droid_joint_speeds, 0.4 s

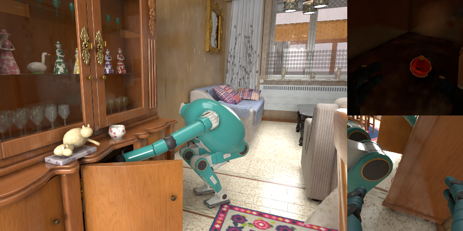R joints -35 2 33 128 129 -76 -52, 167 -277 45, 69 66 -28, 71 -57 42, 126, tips 0 -75 146, 12 74 147, -12 74 147. L joints 114 42 -74 30 157 -84 -17, 710 49 68, -22 -92 -34, -97 24 -2, 76, tips 0 47 146, 12 -46 147, -12 -46 147. Torso joints 19. Camera 918 1566 652, -34 -92 -18, -94 35 0

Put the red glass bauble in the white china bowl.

[0.00, 0.00, 0.00, 0.00, 0.00, 0.00, 0.00, 0.00, 0.000, 0.000, 0.000, 0.000, 0.000, 0.000, 0.000, 0.000, 0.000, -0.14, 0.00, 0.29, 0.24, -0.31, 0.07, 0.09, 0.40, 0.000, 0.000, 0.000, 0.000, 0.000, 0.000, 0.000, 0.000, 0.000, 0.000]
